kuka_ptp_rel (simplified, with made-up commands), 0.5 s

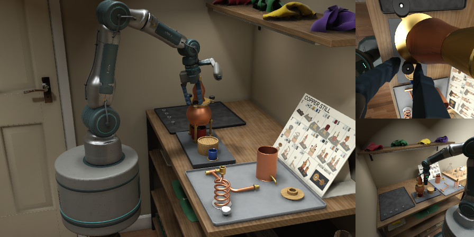R joints -18 6 115 -8 50 134, 479 115 228, 17 -5 -98, 91 -37 18, 34. Torso joints 152. Base. Camera -52 -1566 825, 23 90 -36, 97 -25 -2

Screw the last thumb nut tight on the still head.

PTP_REL {A1 1.46, A2 -0.23, A3 0.25, A4 4.43, A5 -1.71, A6 -24.32}
